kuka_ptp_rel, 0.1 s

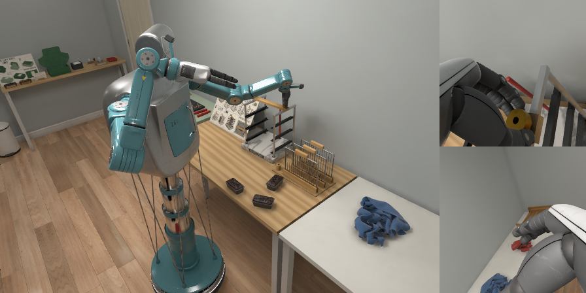R joints 85 52 -22 121 76 -93 103, 419 -197 1549, 35 80 -49, 92 -39 1, 96, tips 15 -12 123, 21 106 124, 4 106 125. L joints 44 35 -3 69 -10 -113 82, 462 579 1126, 2 0 -100, 32 -95 1, 26, tips 15 -25 125, 24 -66 126, 7 -66 126. Torso joints 494. Base. Camera 803 -1036 1871, -37 77 -52, 92 39 -8

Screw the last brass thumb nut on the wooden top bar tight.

R: PTP_REL {A1 0.11, A2 -0.04, A3 -0.02, A4 0.05, A5 0.02, A6 -0.08, A7 0.09}
L: PTP_REL {A1 -5.04, A2 1.99, A3 0.99, A4 7.26, A5 3.64, A6 3.23, A7 -7.59}
L: GRIP(21.0)
L: SET_thumb({thumb_x 0.0, thumb_y -5.3, thumb_z -1.0})
L: SET_index({index_x -1.0, index_y 2.8, index_z -0.7})
L: SET_middle({middle_x 0.6, middle_y 3.8, middle_z -0.3})
